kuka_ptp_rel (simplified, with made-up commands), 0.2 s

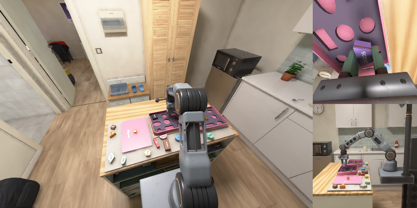R joints 11 38 85 0 57 -93, 571 -98 994, -1 0 -100, 99 -13 -1, 31. Torso joints 546. Base. Camera 22 146 1581, 73 -18 -66, -24 -97 0

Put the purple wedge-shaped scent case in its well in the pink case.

PTP_REL {A1 2.91, A2 3.41, A3 -5.06, A4 0.07, A5 1.37, A6 -8.30}
GRIP(21.4)
